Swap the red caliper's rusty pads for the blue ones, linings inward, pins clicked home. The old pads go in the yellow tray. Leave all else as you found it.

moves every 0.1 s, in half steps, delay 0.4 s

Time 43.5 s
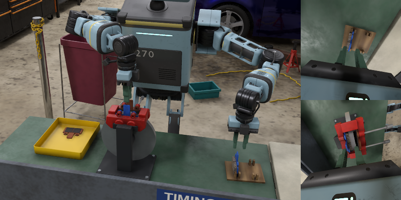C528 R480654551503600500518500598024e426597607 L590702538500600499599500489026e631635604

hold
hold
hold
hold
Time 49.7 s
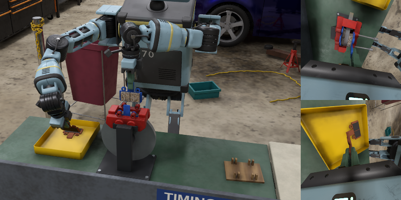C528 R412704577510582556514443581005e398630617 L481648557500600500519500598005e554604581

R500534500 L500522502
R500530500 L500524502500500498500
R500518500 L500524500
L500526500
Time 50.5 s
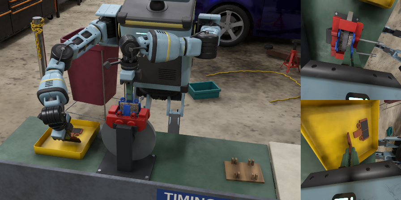C528 R412718577510582556514443581005e403639616 L480661558501600499520501598005e554611580

L500508500
hold
hold
hold
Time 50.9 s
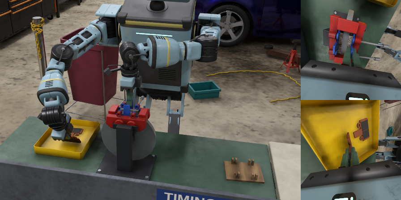C528 R412718577510582556514443581005e403639616 L480667558501600499520501598005e555613580

L500498500500500500500
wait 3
R500500502500500500521 L500500500500500500515
hold
hold
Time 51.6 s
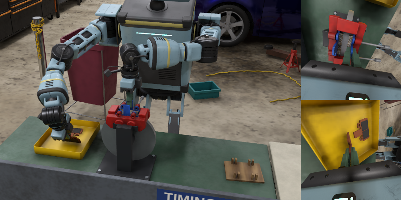C528 R412718577510582556514443581005e403639616 L480668558500600499520501598005e555613579

hold
R498498490 L500490500
R494494469 L500462502
R494480458 L499442504500496500512
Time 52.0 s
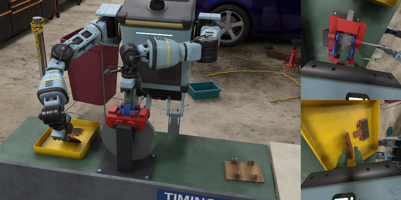C528 R412718577510582556514443581026e403639616 L480668558500600499520501598020e555613579

R498454470 L500446508496484503500
R499432486 L499460514495472507500
R498416500 L496472523494466509500
R501410508 L495482527494464509500e520482500
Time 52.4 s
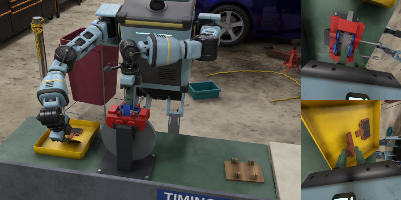C528 R411717573511582556514443581026e407640614 L480662558500600499519501598020e555612580

R502408510 L497490525494464509500e520484500
R500416508 L498496523494464509500
R499432506 L499502527494466509500
R500448502 L497500529494466509500
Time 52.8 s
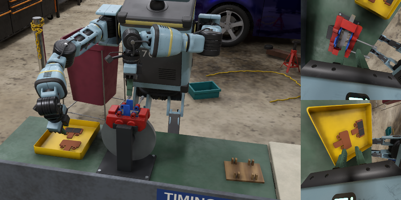C528 R411701571510582556514443581026e406633612 L479654562495600495498505600032e558607580

R500474502 L498502531494464509500
L498506531493464507500
L497510529495464507500
L499510527494464509500
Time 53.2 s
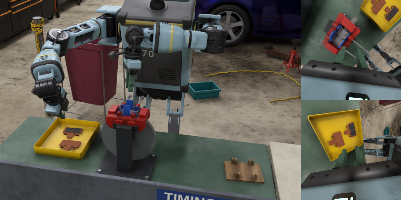C528 R411683572510582556514443581026e399621616 L479653568489599487468509594032e562604580

L501510524494464509500e502490502
L501512524494464509500
L500514522494464509500
L498514523494464509500
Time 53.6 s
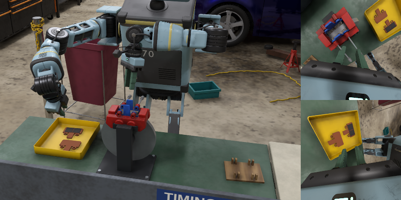C528 R411683572510582556514443581026e399621616 L478655575487597479444510582032e563604580

L501516524494464509500
L501516524494464509500
L501516524494464509500
L501518524494464509500
